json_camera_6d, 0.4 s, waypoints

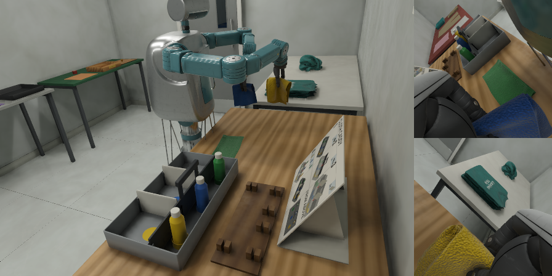R 362 -273 1383, 11 88 47, 40 -47 79, 0, tips 15 33 124, 21 47 125, 3 46 125. L 200 -265 1503, 9 90 43, 33 -44 84, 0, tips 15 -28 124, 21 -42 123, 4 -43 124. Base. Camera 678, -9 -89 -45
{"right": {"position": [0.362, -0.273, 1.383], "rotation": [-0.911, -0.103, 0.399, 0.398, -0.468, 0.789], "gripper": 0.000, "thumb": [0.015, 0.033, 0.124], "index": [0.021, 0.047, 0.125], "middle": [0.003, 0.046, 0.125]}, "left": {"position": [0.200, -0.265, 1.503], "rotation": [-0.940, -0.066, 0.334, 0.328, -0.439, 0.837], "gripper": 0.000, "thumb": [0.015, -0.028, 0.124], "index": [0.021, -0.042, 0.123], "middle": [0.004, -0.043, 0.124]}, "base": [0.000, 0.000, 0.000]}

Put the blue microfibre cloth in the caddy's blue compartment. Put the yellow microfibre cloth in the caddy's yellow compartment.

{"right": {"position": [0.371, -0.314, 1.343], "rotation": [-0.916, -0.099, 0.388, 0.387, -0.465, 0.796], "gripper": 0.000, "thumb": [0.019, 0.064, 0.111], "index": [0.018, 0.027, 0.114], "middle": [0.006, 0.037, 0.120]}, "left": {"position": [0.187, -0.291, 1.469], "rotation": [-0.964, -0.032, 0.264, 0.251, -0.439, 0.863], "gripper": 0.000, "thumb": [0.018, -0.058, 0.112], "index": [0.018, -0.028, 0.115], "middle": [0.005, -0.036, 0.120]}, "base": [-0.001, 0.000, 0.000]}
